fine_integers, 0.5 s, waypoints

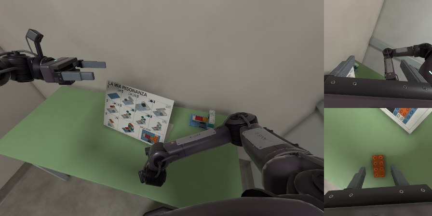R 359 -28 44, 39 4 -92, 11 -99 0, 60. L 536 71 517, -21 -98 -7, -94 18 30, 110. Base. Head -16 48. Camera 132 -20 751, 64 -18 -75, -28 -96 0
35869,-2838,4447,-30536,-1609,-6225,5986,53598,7080,51712,12577,-11481,8027,11000,0,0,0,-2793,8390

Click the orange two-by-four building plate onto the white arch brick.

37148,-2691,1631,-30510,-1611,-6236,4640,53610,7081,51710,12581,-11493,8029,11000,-3,-4,-4,-2797,8387
